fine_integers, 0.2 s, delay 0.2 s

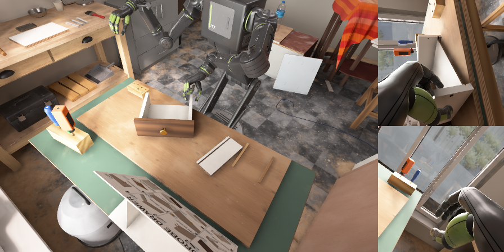R 498 -358 1100, 48 13 -87, 84 22 50, 22, tips 15 28 124, 21 65 125, 4 66 125, -13 65 122, -28 68 110. L 412 132 902, 48 49 -72, -71 70 0, 21, tips 15 -22 124, 16 -73 125, 6 -43 74, -10 -41 63, -22 -40 58. Base. Camera 970 724 1594, -45 -49 -74, -75 66 1
49846,-35805,109985,16910,21898,5809,2238,1527,2803,12415,2119,6507,12535,412,6577,12519,-1272,6538,12161,-2762,6807,10964,41225,13170,90155,-9365,22230,3707,2110,1547,-2179,12392,1557,-7278,12542,644,-4300,7425,-993,-4110,6334,-2180,-3965,5805,0,0,0

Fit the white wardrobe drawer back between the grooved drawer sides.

49854,-35831,109980,16906,21898,5800,2231,1525,2811,12415,2126,6552,12534,416,6632,12526,-1275,6534,12141,-2756,6819,10964,39346,11225,93085,-9366,22210,3706,2171,1543,-2112,12422,1552,-7262,12543,595,-4353,7470,-993,-4109,6531,-2103,-3915,5927,8,10,1
